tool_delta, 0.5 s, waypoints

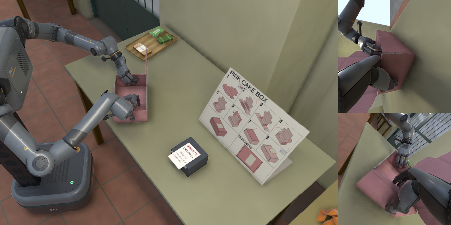R -173 1050 870, 19 97 17, -8 -16 98, 62, tips 17 10 124, 27 87 125, 6 89 125, -15 78 121. L -188 1067 1098, 67 74 4, -6 0 100, 4, tips 14 -45 122, 25 -65 123, 6 -66 123, -14 -66 120. Base. Camera 1107, 0 77 63, 100 0 0

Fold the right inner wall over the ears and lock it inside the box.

R501492510521475498495t500505500i500500500m500500500r500490500 L500500500500500500496t504474487i499515494m500506498r501504499 B500500500
